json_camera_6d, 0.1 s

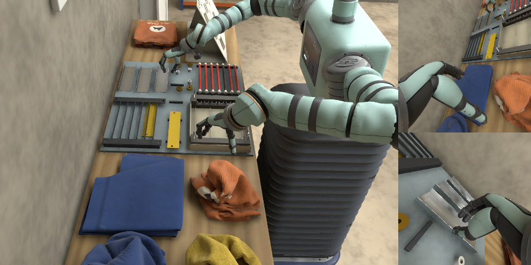R -126 -259 1615, -22 74 64, -98 -16 -14, 19, tips 13 23 105, 20 55 105, 5 55 105. L 47 25 992, -4 75 66, 77 44 -46, 81, tips 13 10 103, 18 -89 104, 3 -90 105. Base. Camera 927, 5 -75 -66
{"right": {"position": [-0.126, -0.259, 1.615], "rotation": [0.003, 0.657, -0.754, -0.976, -0.162, -0.145], "gripper": 0.019, "thumb": [0.013, 0.023, 0.105], "index": [0.020, 0.055, 0.105], "middle": [0.005, 0.055, 0.105]}, "left": {"position": [0.047, 0.025, 0.992], "rotation": [0.636, -0.486, 0.599, 0.771, 0.441, -0.460], "gripper": 0.081, "thumb": [0.013, 0.010, 0.103], "index": [0.018, -0.089, 0.104], "middle": [0.003, -0.090, 0.105]}, "base": [0.000, 0.000, 0.000]}

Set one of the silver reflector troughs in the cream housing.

{"right": {"position": [-0.128, -0.246, 1.628], "rotation": [0.003, 0.657, -0.754, -0.976, -0.162, -0.145], "gripper": 0.019, "thumb": [0.013, 0.023, 0.105], "index": [0.020, 0.055, 0.106], "middle": [0.005, 0.055, 0.105]}, "left": {"position": [0.047, 0.025, 0.992], "rotation": [0.636, -0.487, 0.599, 0.771, 0.442, -0.459], "gripper": 0.081, "thumb": [0.013, 0.010, 0.103], "index": [0.018, -0.089, 0.104], "middle": [0.003, -0.090, 0.105]}, "base": [0.000, 0.000, 0.000]}
